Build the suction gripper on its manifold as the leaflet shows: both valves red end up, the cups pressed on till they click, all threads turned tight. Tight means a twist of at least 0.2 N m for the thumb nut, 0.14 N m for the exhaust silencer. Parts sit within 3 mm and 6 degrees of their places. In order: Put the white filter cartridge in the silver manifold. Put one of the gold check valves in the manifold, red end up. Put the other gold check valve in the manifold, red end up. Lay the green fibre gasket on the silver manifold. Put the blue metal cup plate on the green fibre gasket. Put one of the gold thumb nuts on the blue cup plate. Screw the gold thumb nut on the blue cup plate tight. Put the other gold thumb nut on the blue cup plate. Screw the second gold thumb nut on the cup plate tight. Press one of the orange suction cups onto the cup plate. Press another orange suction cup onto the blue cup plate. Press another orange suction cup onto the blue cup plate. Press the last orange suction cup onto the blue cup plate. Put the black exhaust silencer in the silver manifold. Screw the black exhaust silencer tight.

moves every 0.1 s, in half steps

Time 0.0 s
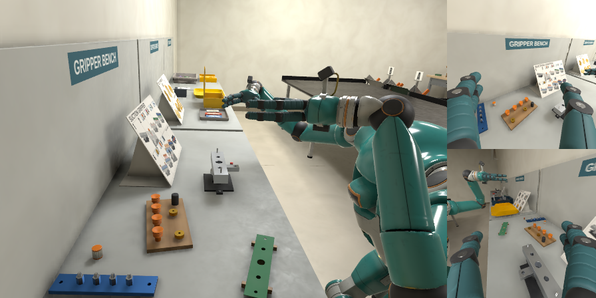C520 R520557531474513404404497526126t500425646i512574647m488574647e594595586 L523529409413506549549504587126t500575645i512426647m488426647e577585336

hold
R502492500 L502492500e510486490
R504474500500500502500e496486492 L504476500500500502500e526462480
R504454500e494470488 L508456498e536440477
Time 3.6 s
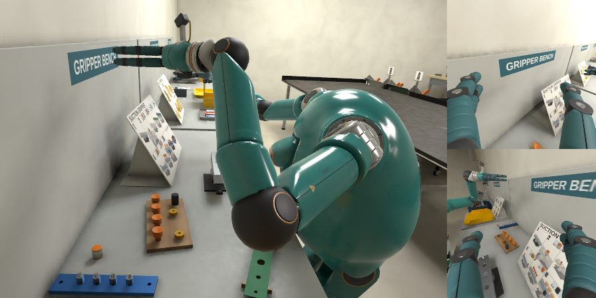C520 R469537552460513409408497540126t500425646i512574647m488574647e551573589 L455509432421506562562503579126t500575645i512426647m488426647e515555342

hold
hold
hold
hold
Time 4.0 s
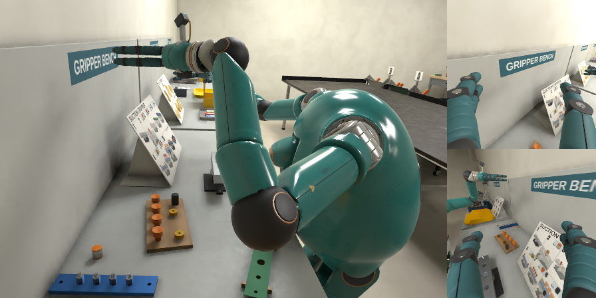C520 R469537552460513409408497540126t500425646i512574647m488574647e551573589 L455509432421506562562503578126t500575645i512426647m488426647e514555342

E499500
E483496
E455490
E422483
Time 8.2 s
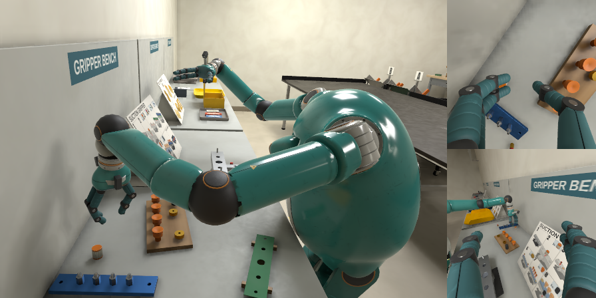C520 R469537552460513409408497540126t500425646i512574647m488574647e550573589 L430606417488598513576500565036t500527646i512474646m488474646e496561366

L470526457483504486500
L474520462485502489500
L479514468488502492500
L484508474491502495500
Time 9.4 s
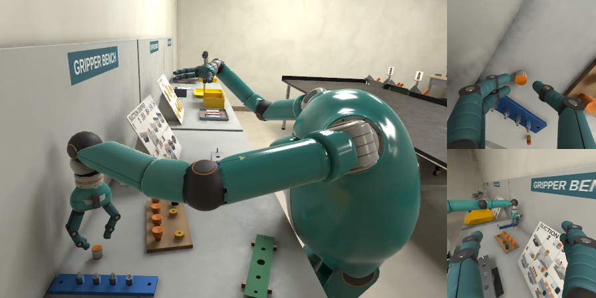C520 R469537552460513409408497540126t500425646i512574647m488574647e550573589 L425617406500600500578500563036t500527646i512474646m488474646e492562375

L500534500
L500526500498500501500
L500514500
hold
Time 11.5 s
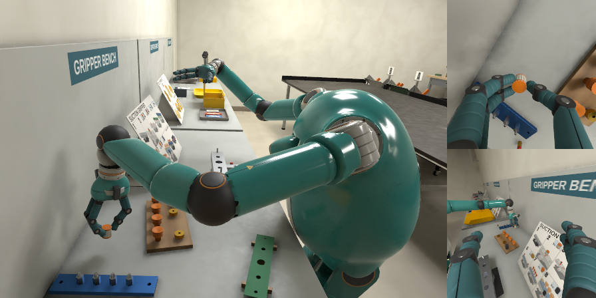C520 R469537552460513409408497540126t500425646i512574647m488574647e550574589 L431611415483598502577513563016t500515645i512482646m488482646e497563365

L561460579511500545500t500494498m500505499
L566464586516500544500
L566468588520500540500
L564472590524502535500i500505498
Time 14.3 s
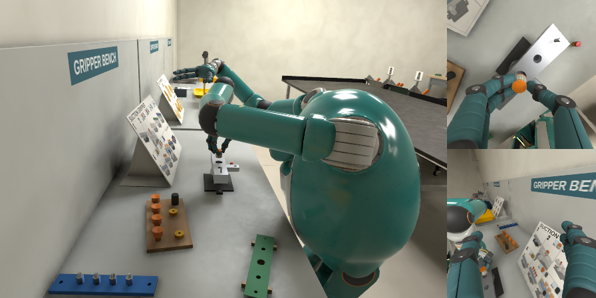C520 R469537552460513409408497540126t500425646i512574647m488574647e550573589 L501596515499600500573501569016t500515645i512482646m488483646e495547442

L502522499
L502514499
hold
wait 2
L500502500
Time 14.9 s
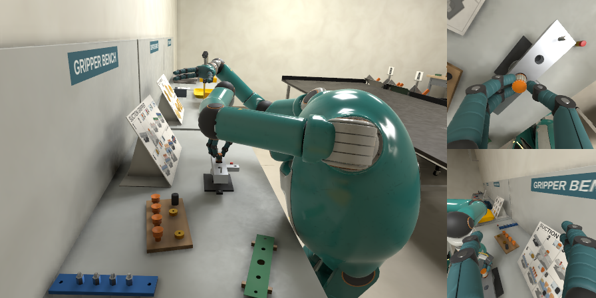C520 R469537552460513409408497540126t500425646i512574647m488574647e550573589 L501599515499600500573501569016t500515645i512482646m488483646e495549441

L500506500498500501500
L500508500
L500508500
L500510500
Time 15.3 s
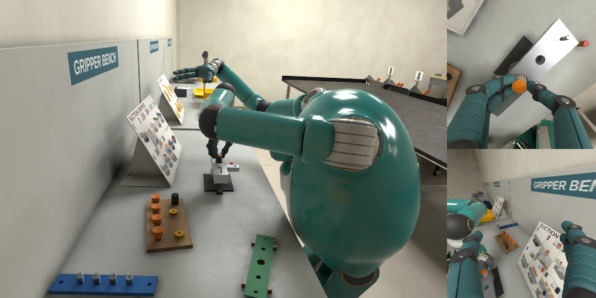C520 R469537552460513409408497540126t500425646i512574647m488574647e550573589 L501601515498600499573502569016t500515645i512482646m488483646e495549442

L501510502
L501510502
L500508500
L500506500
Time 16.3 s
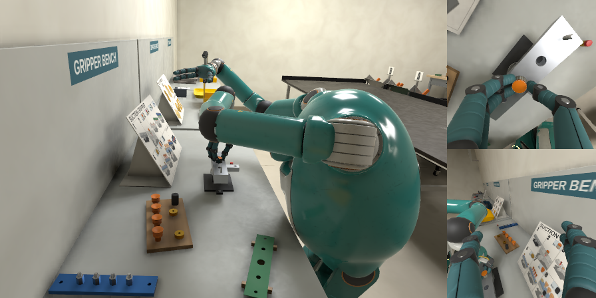C520 R469537552460513409408497540126t500425646i512574647m488574647e550573589 L501603515499600499573502569017t500516645i512482646m488483646e496550442

L500498500t500503500i500497500m500497500
L500498500t500503500i500496500m500495500
Lt500503500i500496500
Lt500504500i500498500m500498500
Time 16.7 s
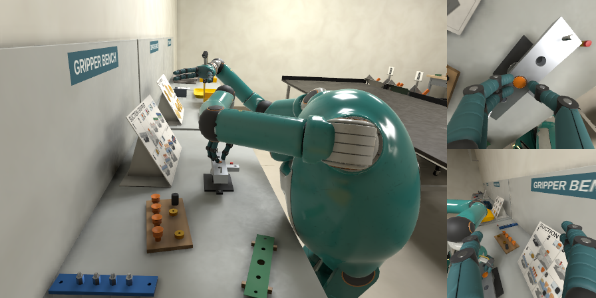C520 R469537552460513409408497540126t500425646i512574647m488574647e550573589 L501602515498600499573502569024t500520646i512479646m488479647e496550442

hold
L499498498t500499500i500503500m500503500
L493486488t500495499i500502500
L483476473503500503500t500498500i500503500
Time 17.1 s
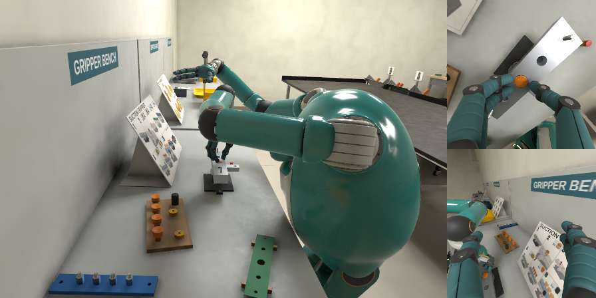C520 R469537552460513409408497540126t500425646i512574647m488574647e550573589 L500601514498600499573502569024t500520645i512479646m488480647e495550441

L465484446509500508500t500497499m500502499
L448500418516500513500t500501500m500501500
L439508405518500516500
L441508401517500517500
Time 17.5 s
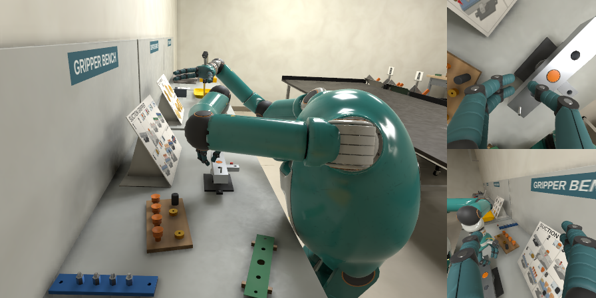C520 R469537552460513409408497540126t500425646i512574647m488574647e550573589 L490600499489599509572502569021t500519645i512481646m488481646e488550420

L447508401514500517500
L453510399510500518500e497516378
L459510394506500516500
L467510392502500514500
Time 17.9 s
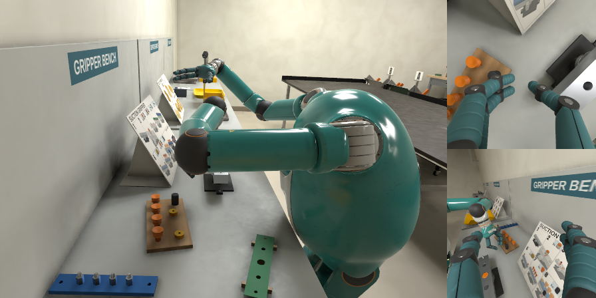C520 R469537552460513409408497540126t500425646i512574647m488574647e551573589 L479602477476595518572505569021t500520645i512481646m488481646e487553393

L479508390499498511500
L488508388495498507500
L493508389491498502500
L498510388489498499500
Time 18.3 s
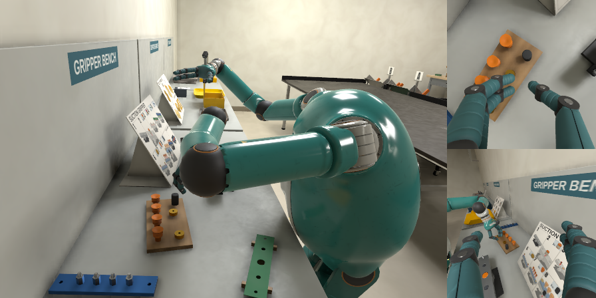C520 R469537552460513409408497540126t500425646i512574647m488574647e550573589 L476603453470594515570512570021t500520645i512481646m488481646e493552370

L500510388489498496500
L500510388488498492500
L499508386487498490500
L499508386488498489500
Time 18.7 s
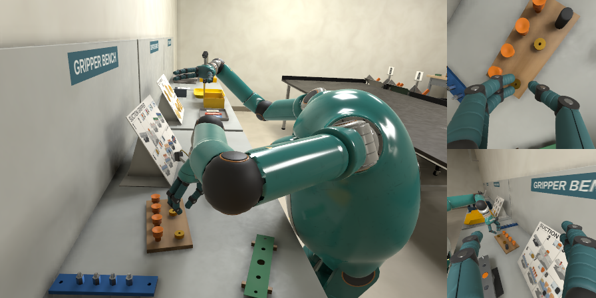C520 R469537552460513409408497540126t500425646i512574647m488574647e550573589 L476606428474596506570515570021t500520645i512481646m488481646e505547351

L498508388490500488500
L492510387491500486500
L488510388491498486500
L485508388494498487500
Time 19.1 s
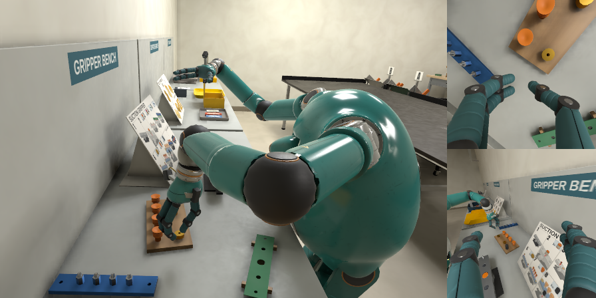C520 R469537552460513409408497540126t500425646i512574647m488574647e550573589 L475608403483599499571513569021t500520645i512481646m488481646e519542338

L482508388496500485500
L479508387497500484500
L477508397500500484500
L479506409501500486500
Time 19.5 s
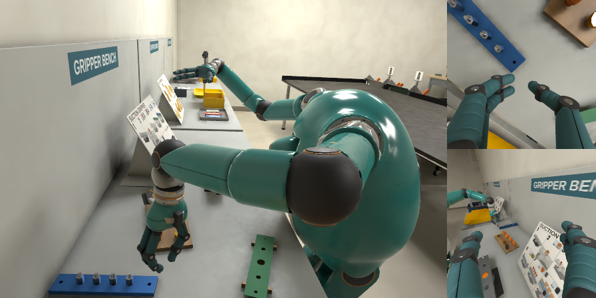C520 R469537552460513409408497540126t500425646i512574647m488574647e550573589 L471609380494600498572505569021t500520645i512481646m488481646e529537332

L484506428501500489500e512490495
L489504446501500492500
L491500471
L497502490
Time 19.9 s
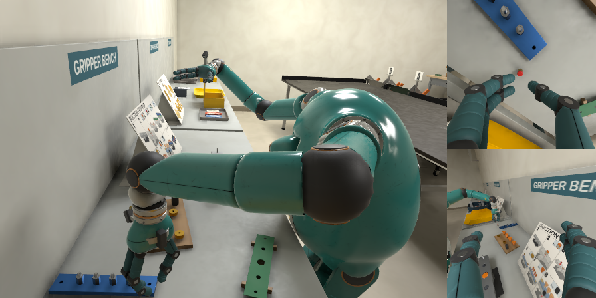C520 R469537552460513409408497540126t500425646i512574647m488574647e551573588 L468610368500600500572500569021t500520645i512481646m488481646e531536332

hold
hold
L501518502
L500536503
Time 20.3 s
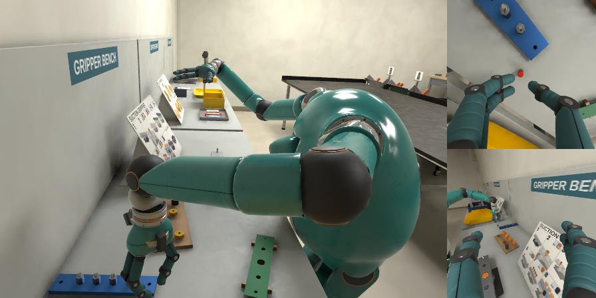C520 R470537552460513409408497540126t500425646i512574647m488574647e551573588 L468613368500600499572500569021t500520645i512481646m488481646e531537332

L500548503501500502500
L500550503
L501542502
L500532500
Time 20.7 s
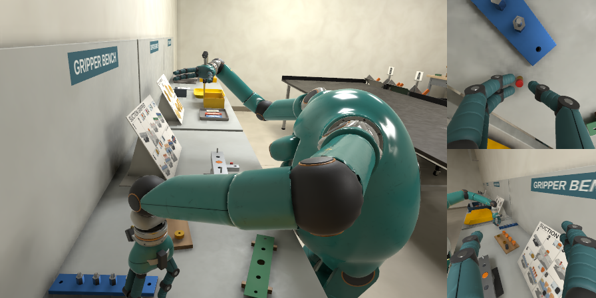C520 R469537552460513409408497540126t500425646i512574647m488574647e551573588 L468622368500600500572500569021t500520645i512481646m488481646e529540332

L500518500
hold
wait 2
Lt500496500i500504500m500505500
hold
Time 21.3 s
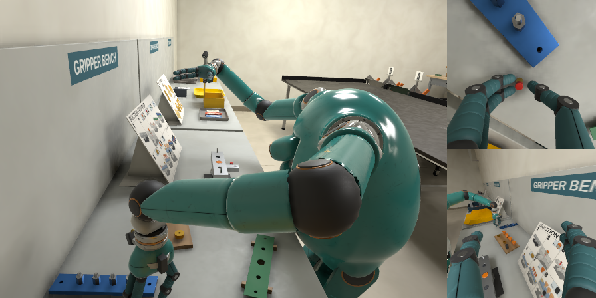C520 R469537552460513409408497540126t500425646i512574647m488574647e551573588 L468624368499600500572500569018t500518645i512483646m488483647e529541332

Lt500496500i500504500m500505500
Lt500496500i500505500m500505500
Lt500496500m500505500
Lt500496500i500505500m500505500
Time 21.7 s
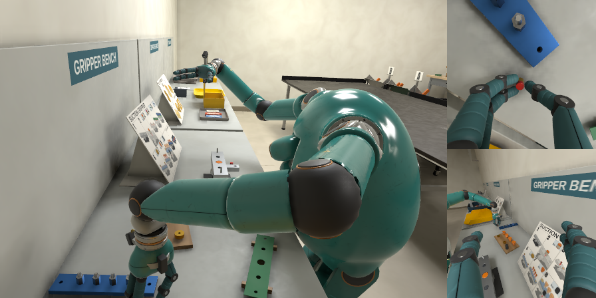C520 R469537552460513409408497540126t500425646i512574647m488574647e551573588 L468624368499600500572500569008t500513645i512488646m488489647e529541332

Lt500496500i500505500m500505500
Lt500501500i500505500m500505500
Lt500499499i500501499m500502499
Lt500497499i500501499
hold
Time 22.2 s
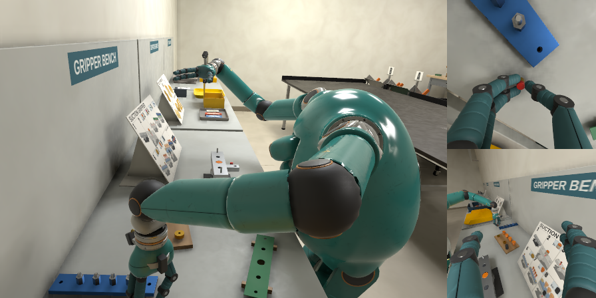C520 R469537552460513409408497540126t500425646i512574647m488574647e551573588 L468624368499600500572500569006t500513645i512490646m488491647e529541332

Lt500495498m500502499
Lt500496499i500502499
Lm500503499
Li500503499
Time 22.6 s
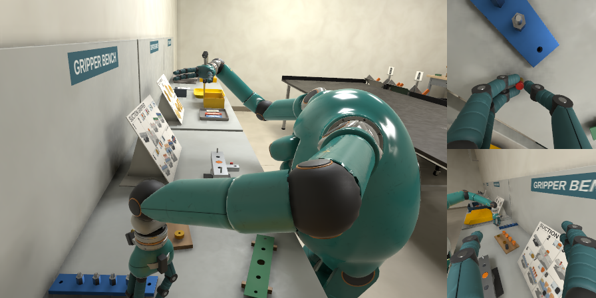C520 R469537552460513409408497540126t500425646i512574647m488574647e551573588 L468624368499600500572500569005t500511645i512489646m488491647e529541332

L501486502
L502462509
L507450533498500504500
L519456573496500511500
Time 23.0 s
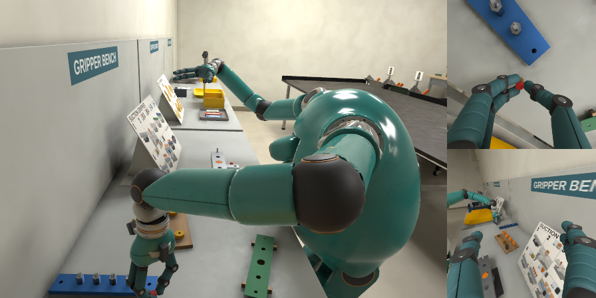C520 R469537552460513409408497540126t500425646i512574647m488574647e551573588 L469617372498600500572502569004t500511645i512489646m488491647e530539332

L527464602497500515500
L531470612500500516500
L529472613503500516500e462506523
L528474612504500515500e455510527
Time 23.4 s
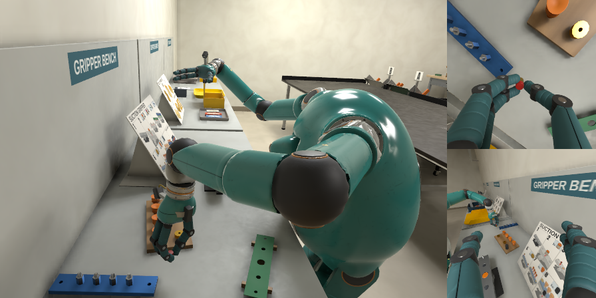C520 R469537552460513409408497540126t500425646i512574647m488574647e551573588 L475610394486599498571511569004t500511645i512489646m488491647e525539335

L529474613506500511500e446516535
L529474613506500508500e436520548
L528470612508500506500e434518558
L530472611508502504500e433518566
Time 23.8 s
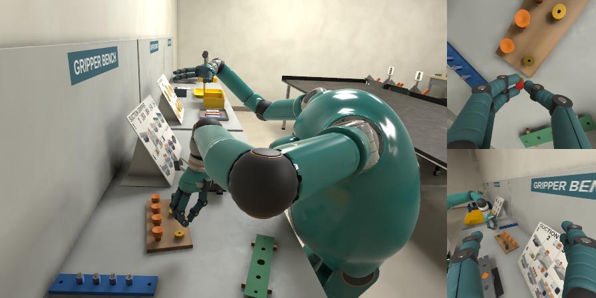C520 R469537552460513409408497540126t500425646i512574647m488574647e551573589 L481604419479598503571513570004t500511645i512489646m488491647e511543345

L530474611510502502500e432516575
L528472612510500502500e434510586
L528474612509500498500e439508595
L528470612509502498500e445502600
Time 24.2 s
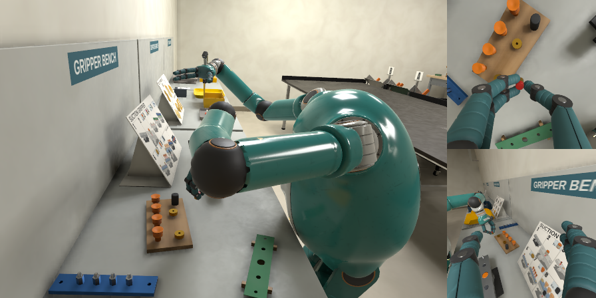C520 R469537552460513409408497540126t500425646i512574647m488574647e550573589 L487598443478597509571509570004t500511645i512489646m488491647e497546363

L528474612507502496500e453500606
L528474612505500493500e460496611
L526470613504500492500e469488616
L528476612501502489500
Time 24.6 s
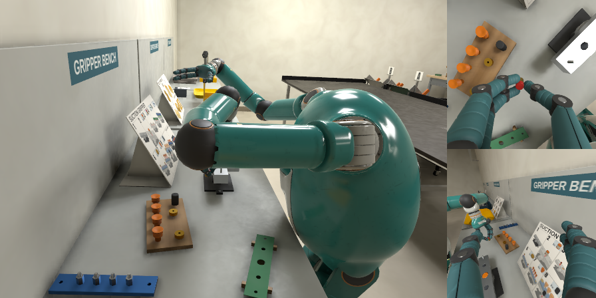C520 R469537552460513409408497540126t500425646i512574647m488574647e550573589 L493592467483598513572503570004t500511645i512489646m488491647e488544387

L528474612497502487500
L528476615491500486500
L527488610488500486500
L525506599487500487500
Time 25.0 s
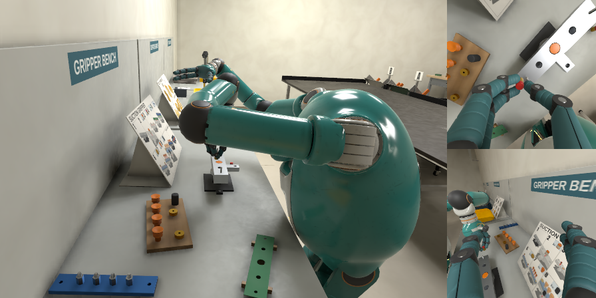C520 R469537552460513409408497540126t500425646i512574647m488574647e550573589 L499588492494600507572499569004t500511645i512489646m488491647e487541416

L518524571488500489500
L509540539492500494500
L502536514496500495500
L500520503499500498500
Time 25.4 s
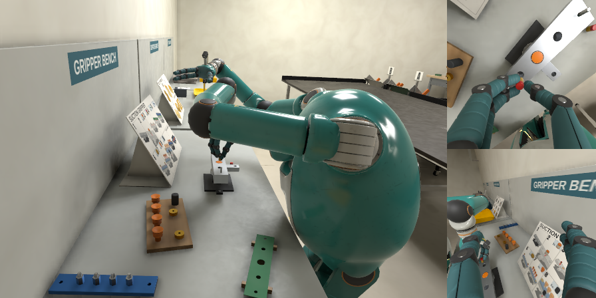C520 R469537552460513409408497540126t500425646i512574647m488574647e550573589 L502595502501600500572500569004t500511645i512490646m488491647e490544429

L500504500
hold
hold
L499510498498500501500
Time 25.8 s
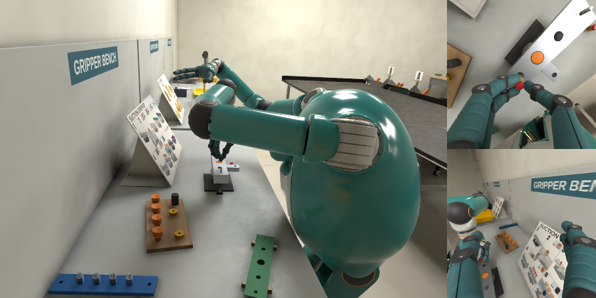C520 R469537552460513409408497540126t500425646i512574647m488574647e550573589 L502595502501600500572500569004t500511645i512490646m488491647e490544429

L499520498
L500524500498500501500
L500520500
L500512500
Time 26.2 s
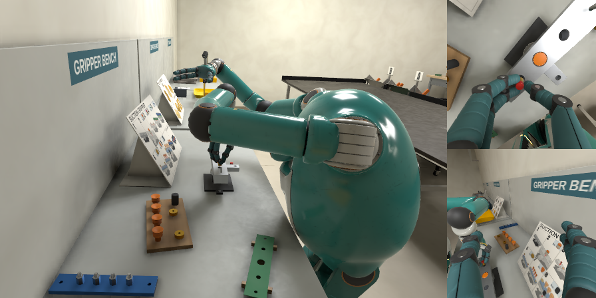C520 R469537552460513409408497540126t500425646i512574647m488574647e550573589 L502600502500600499572501569004t500511645i512490646m488491647e490546429

hold
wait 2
L500500500
L500504500
L500508500
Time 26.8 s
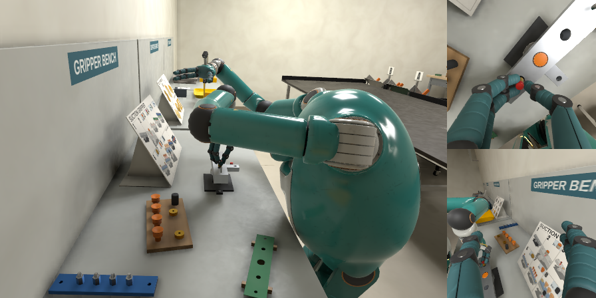C520 R469537552460513409408497540126t500425646i512574647m488574647e550573589 L502600502500600499572501569004t500511645i512490646m488491647e490547429

L501508502
L501508502
L500508500
L500508500
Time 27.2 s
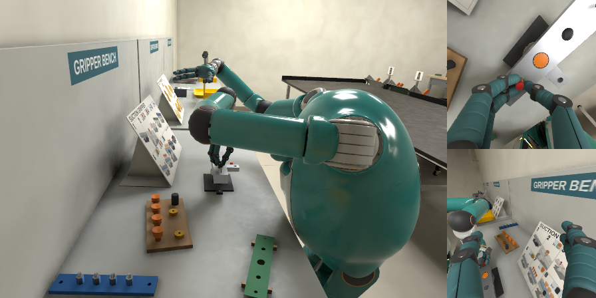C520 R469537552460513409408497540126t500425646i512574647m488574647e550573589 L502602502500600499572501569004t500511645i512490646m488491647e490548429

hold
hold
hold
L500498500t500498500i500501500m500502500
Lt500501500i500501500m500501500
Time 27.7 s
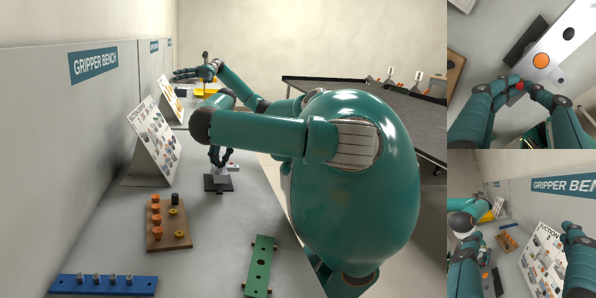C520 R469537552460513409408497540126t500425646i512574647m488574647e550573589 L502603502500600499572501569005t500512646i512489647m488491647e490548429

L500496500t500502500i500498500m500498500
Lt500503500i500497500m500497500
Lt500504500i500495500m500495500
Lt500505500i500495500m500493500
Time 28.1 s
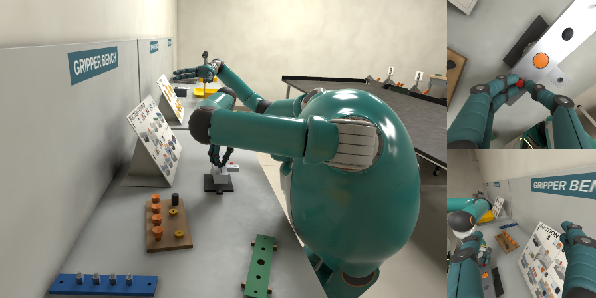C520 R469537552460513409408497540126t500425646i512574647m488574647e550573589 L502602502500600499572501569010t500515646i512487647m488488647e490548429

Lt500503500
Lm500497500
L500496500t500503500i500497500m500497500
L497482503505498503500
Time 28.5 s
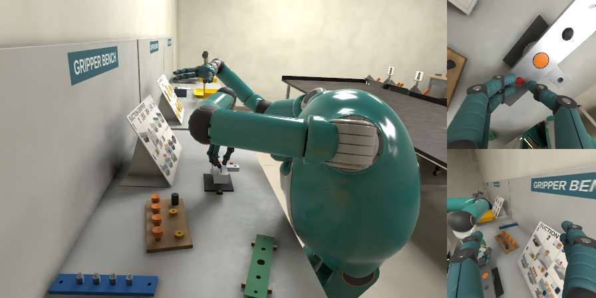C520 R469537552460513409408497540126t500425646i512574647m488574647e550573589 L502602502500600499572501569018t500518646i512483647m488483647e490548429

L489466506512494508500
L481466511528488518500
L474472516541482528500
L472480516551478530500
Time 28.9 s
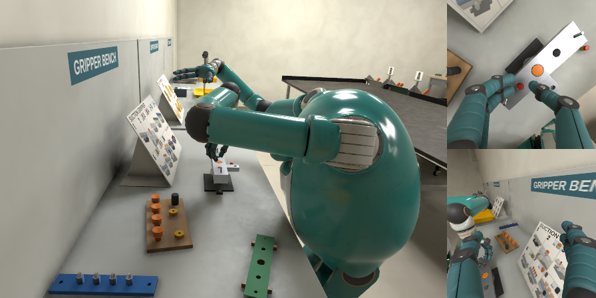C520 R469537552460513409408497540126t500425646i512574647m488574647e550573589 L498595505486597517566496575022t500520646i512481647m488481647e488545423

L474482516554478531500
L477484516550480526500
L479482515546484521500
L480484514537490516500
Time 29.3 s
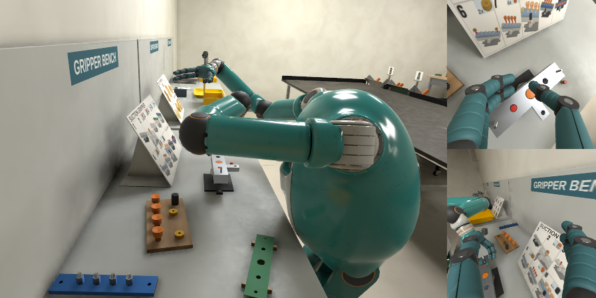C520 R469537552460513409408497540126t500425646i512574647m488574647e550573589 L492591509463580547556479580022t500520646i512481647m488481647e486549412

L482486513529492513500
L489492509516496507500
hold
hold
